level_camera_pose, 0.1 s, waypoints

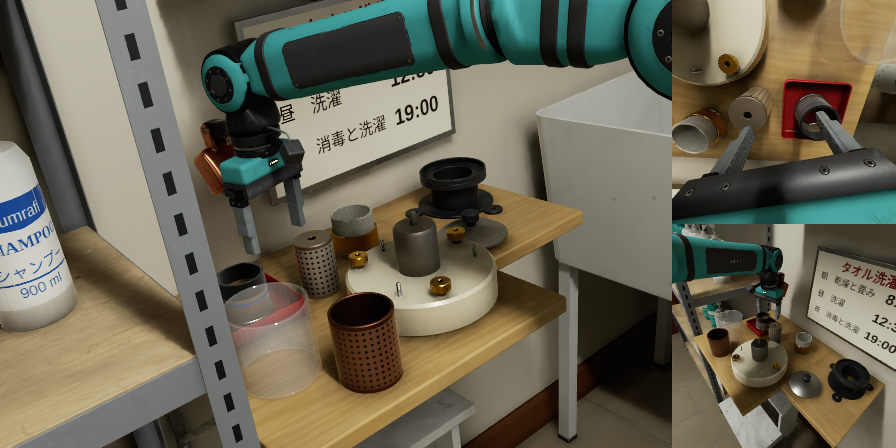R -151 397 915, 0 100 0, -62 0 -79, 86. Camera 518, -6 40 91, 99 16 0
R462599479500600500438500421086

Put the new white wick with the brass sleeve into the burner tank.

R482600498500600500487500401086
